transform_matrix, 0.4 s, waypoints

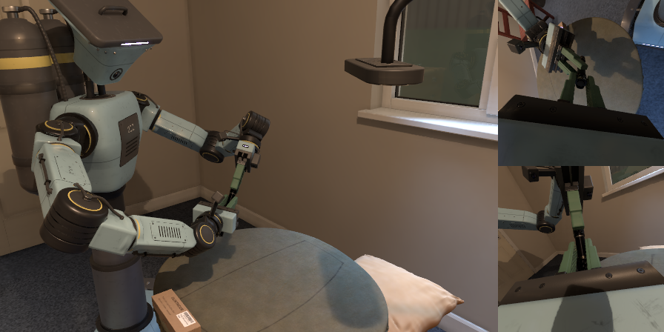R 416 -97 156, 22 97 6, 97 -21 -13, 17. L 427 -64 184, -23 -66 -72, -10 75 -65, 20. Camera 609 -1131 610, -12 94 -32, 99 12 -3
right matrix: 0.109 0.969 0.221 0.416 -0.091 -0.211 0.973 -0.097 0.990 -0.126 0.065 0.156; gripper: 0.017
left matrix: -0.966 -0.104 -0.235 0.427 0.079 0.749 -0.658 -0.064 0.245 -0.654 -0.716 0.184; gripper: 0.020

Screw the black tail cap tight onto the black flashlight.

right matrix: 0.110 0.969 0.222 0.416 -0.095 -0.212 0.973 -0.098 0.989 -0.128 0.069 0.156; gripper: 0.000
left matrix: -0.834 0.500 -0.232 0.427 0.512 0.548 -0.661 -0.064 -0.204 -0.670 -0.714 0.184; gripper: 0.035
